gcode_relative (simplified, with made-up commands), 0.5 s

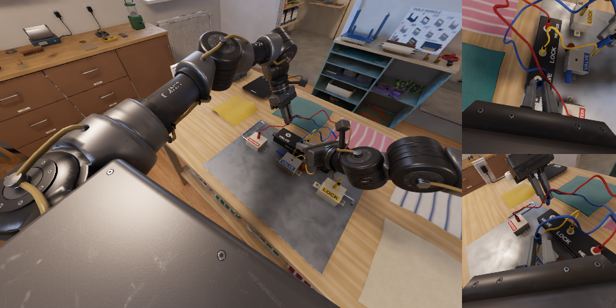R 542 15 142, 55 61 -56, 74 -67 1, 13. L 677 104 117, -10 -53 -84, -97 23 -3, 13. Base. Camera 114 39 558, 51 32 -80, 53 -85 0

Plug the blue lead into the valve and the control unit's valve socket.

T1 G91 G1 X-0.3 Y0.3 Z-50.8 A0.7 B-0.4 C-0.3 S0.1
T2 G91 G1 X-1.6 Y-11.7 Z-28.6 A-13.5 B4.9 C-0.3 S0.0
